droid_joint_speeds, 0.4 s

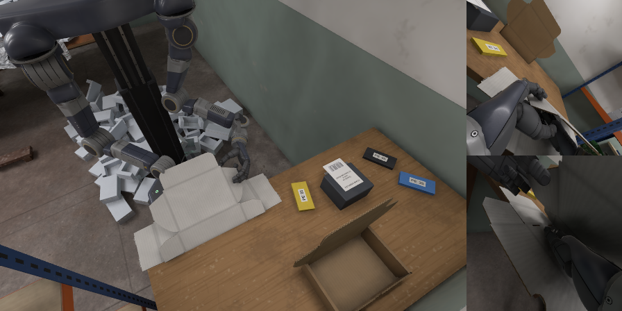R joints -3 9 -36 77 -8 -30 15, 486 65 798, 26 15 -95, 82 48 30, 30, tips 56 104 74, 27 143 97, 4 154 101, -18 144 98, -39 121 88. L joints 78 -15 -36 86 83 -71 -13, 455 162 926, 37 -93 -3, -92 -37 7, 62, tips 15 -9 124, 24 -85 125, 8 -87 126, -10 -40 66, -21 -40 59. Torso joints 652. Base. Camera 913 18 1643, -57 22 -79, 45 89 -8

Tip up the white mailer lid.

[0.00, 0.00, 0.00, 0.00, 0.00, 0.00, 0.00, 0.85, 0.000, 0.000, 0.000, 0.000, 0.000, 0.000, 0.000, 0.000, 0.000, -0.001, 0.004, -0.002, 0.000, 0.000, 0.000, 0.00, 0.00, 0.01, 0.00, 0.00, 0.00, 0.00, 0.40, 0.000, 0.000, 0.000, 0.000, 0.000, 0.000, -0.003, 0.001, 0.000, 0.000, 0.000, 0.000, 0.000, 0.000, 0.000, 0.000, 0.000, 0.000, 0.000]
